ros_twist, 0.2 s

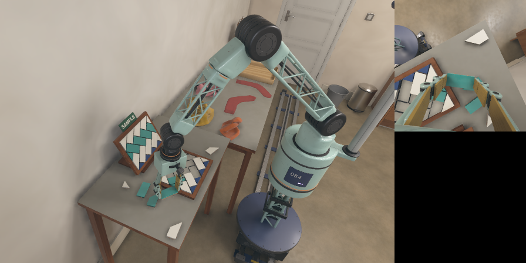R 556 -592 84, 3 -1 -100, 81 -58 3, 87. Base. Camera 1214 -274 1084, -73 -23 -65, -38 92 10

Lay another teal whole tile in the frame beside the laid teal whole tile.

twist: {linear: {x: -0.273, y: -0.018, z: -0.003}, angular: {x: 0.01, y: 0.00, z: -0.24}}
gripper: {position: 0.081}
cmd_vel: {linear: {x: 0.000, y: 0.000}, angular: {z: 0.00}}
